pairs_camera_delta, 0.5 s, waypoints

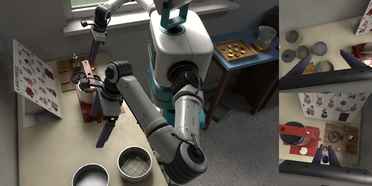R -259 -200 1286, -32 73 61, -35 -69 64, 23. L -151 123 824, -36 71 60, -29 -70 65, 128. Base. Camera 997, 4 -69 -72

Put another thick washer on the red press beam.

R: position x=-3 y=-39 z=-131 rotation rx=+0.0 ry=+0.3 rz=-0.4 grip=-11 | L: position x=+0 y=+0 z=+0 | base forward=+0 left=+0 turn_left=+0.0
